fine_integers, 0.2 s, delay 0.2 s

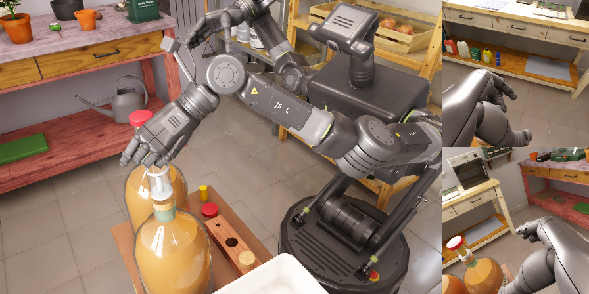R 439 -286 480, 68 41 -60, 56 -83 7, 96, tips 15 -12 123, 21 106 124, 4 106 125, -13 107 122, -28 104 102. L 772 -70 415, 28 -59 -76, -90 -43 0, 35, tips 15 -12 125, 15 -81 126, 6 -44 74, -10 -40 66, -21 -39 60. Camera 957 443 800, -48 -64 -59, -78 62 -4
43924,-28556,48004,-25178,-8217,-12827,9600,1492,-1201,12307,2112,10563,12425,394,10631,12533,-1256,10666,12163,-2816,10435,10224,77218,-6950,41486,22276,-14137,8337,3508,1482,-1218,12450,1482,-8079,12569,637,-4372,7397,-1000,-4045,6604,-2145,-3864,5970

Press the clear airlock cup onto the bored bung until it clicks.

43846,-28456,48094,-25180,-8227,-12819,9600,1492,-1200,12307,2113,10562,12425,393,10631,12533,-1256,10666,12164,-2816,10434,10224,77303,-6911,39450,22261,-14167,8323,3533,1471,-1205,12450,1478,-8073,12571,639,-4377,7366,-1013,-4033,6527,-2122,-3865,5982
